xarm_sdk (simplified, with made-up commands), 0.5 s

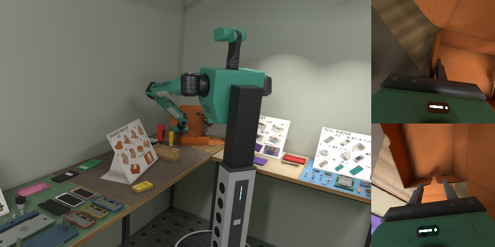R 612 -172 85, 1 9 -100, 99 -12 0, 52. L 660 46 38, 49 -9 -87, -14 -99 2, 14. Base. Camera -1492 965 801, 88 -40 -26, -39 -92 7
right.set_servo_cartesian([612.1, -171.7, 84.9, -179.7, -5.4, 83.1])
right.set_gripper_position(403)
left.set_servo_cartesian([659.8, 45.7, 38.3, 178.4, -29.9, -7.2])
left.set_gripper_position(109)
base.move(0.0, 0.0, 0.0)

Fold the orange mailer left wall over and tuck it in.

right.set_servo_cartesian([611.7, -171.9, 81.1, -179.8, -5.4, 83.2])
right.set_gripper_position(402)
left.set_servo_cartesian([661.0, 48.8, 7.9, 179.8, -29.9, -7.4])
left.set_gripper_position(71)
base.move(0.0, 0.1, 0.0)
